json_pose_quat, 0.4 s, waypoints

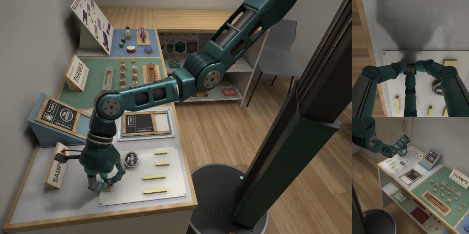R 416 437 894, 0 0 -100, -1 -100 0, 17, tips 0 -16 152, 15 9 153, -15 8 153. Base. Camera 152 683 1456, 21 -70 -68, -94 -35 7
{"arm": {"position": [0.416, 0.437, 0.894], "rotation": [0.002, 1.000, -0.007, 0.001], "gripper": 0.017, "thumb": [0.000, -0.016, 0.152], "index": [0.015, 0.009, 0.153], "middle": [-0.015, 0.008, 0.153]}, "base": [0.000, 0.000, 0.000]}

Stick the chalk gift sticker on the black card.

{"arm": {"position": [0.450, 0.292, 0.907], "rotation": [0.002, 1.000, -0.007, 0.000], "gripper": 0.001, "thumb": [0.000, -0.011, 0.151], "index": [0.008, 0.005, 0.150], "middle": [-0.008, 0.004, 0.150]}}
